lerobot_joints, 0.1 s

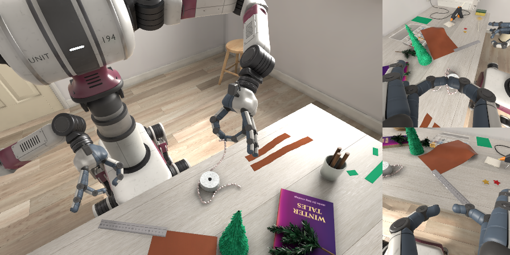R joints 13 38 106 141 -35 84 -33, 363 -86 820, 81 14 -57, 26 -96 13, 22, tips 0 -20 129, 23 101 131, 0 19 131, -23 101 131. L joints 69 84 97 121 -59 -30 28, 474 245 927, 36 -73 -58, -92 -38 -8, 0, tips 0 11 130, 23 -84 142, 0 -6 132, -23 -84 142. Torso joints 201. Camera 790 14 1351, -67 29 -69, 49 87 -11
{"right_j1.pos": 12.5, "right_j2.pos": 37.5, "right_j3.pos": 106.3, "right_j4.pos": 141.1, "right_j5.pos": -34.6, "right_j6.pos": 84.2, "right_j7.pos": -32.5, "right_grip.pos": 17, "right_thumb_x.pos": 0.0, "right_thumb_y.pos": -20.5, "right_thumb_z.pos": 129.1, "right_index_x.pos": 23.0, "right_index_y.pos": 101.0, "right_index_z.pos": 130.6, "right_middle_x.pos": 0.0, "right_middle_y.pos": 18.7, "right_middle_z.pos": 130.7, "right_ring_x.pos": -23.0, "right_ring_y.pos": 101.1, "right_ring_z.pos": 130.6, "left_j1.pos": 68.7, "left_j2.pos": 84.4, "left_j3.pos": 96.9, "left_j4.pos": 121.2, "left_j5.pos": -59.0, "left_j6.pos": -30.2, "left_j7.pos": 28.4, "left_grip.pos": 0, "left_thumb_x.pos": 0.0, "left_thumb_y.pos": 10.8, "left_thumb_z.pos": 130.5, "left_index_x.pos": 23.0, "left_index_y.pos": -84.2, "left_index_z.pos": 142.1, "left_middle_x.pos": 0.0, "left_middle_y.pos": -5.6, "left_middle_z.pos": 132.1, "left_ring_x.pos": -23.0, "left_ring_y.pos": -84.3, "left_ring_z.pos": 142.3, "t1.pos": 200.9}

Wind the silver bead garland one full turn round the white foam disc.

{"right_j1.pos": 12.6, "right_j2.pos": 37.5, "right_j3.pos": 106.3, "right_j4.pos": 141.4, "right_j5.pos": -34.6, "right_j6.pos": 84.4, "right_j7.pos": -32.7, "right_grip.pos": 17, "right_thumb_x.pos": 0.0, "right_thumb_y.pos": -20.4, "right_thumb_z.pos": 129.2, "right_index_x.pos": 23.0, "right_index_y.pos": 103.4, "right_index_z.pos": 128.1, "right_middle_x.pos": 0.0, "right_middle_y.pos": 19.3, "right_middle_z.pos": 131.1, "right_ring_x.pos": -23.0, "right_ring_y.pos": 103.4, "right_ring_z.pos": 128.1, "left_j1.pos": 65.4, "left_j2.pos": 78.9, "left_j3.pos": 99.7, "left_j4.pos": 116.6, "left_j5.pos": -63.9, "left_j6.pos": -28.9, "left_j7.pos": 30.7, "left_grip.pos": 0, "left_thumb_x.pos": 0.0, "left_thumb_y.pos": 4.3, "left_thumb_z.pos": 126.0, "left_index_x.pos": 23.0, "left_index_y.pos": -80.2, "left_index_z.pos": 144.1, "left_middle_x.pos": 0.0, "left_middle_y.pos": 4.9, "left_middle_z.pos": 125.6, "left_ring_x.pos": -23.0, "left_ring_y.pos": -81.6, "left_ring_z.pos": 143.4, "t1.pos": 199.4}
